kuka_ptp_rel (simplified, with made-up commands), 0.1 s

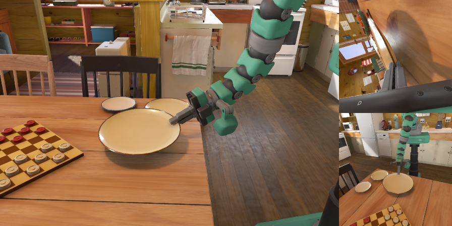R joints 38 24 -30 27 5 -24 -71, 687 -106 58, 90 10 -42, -42 -4 -91, 2. Torso joints 412. Camera 855 618 459, -19 -88 -45, -98 20 1

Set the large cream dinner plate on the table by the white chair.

PTP_REL {A1 -0.94, A2 -0.06, A3 0.05, A4 0.08, A5 0.67, A6 0.02, A7 0.27}
GRIP(0.2)
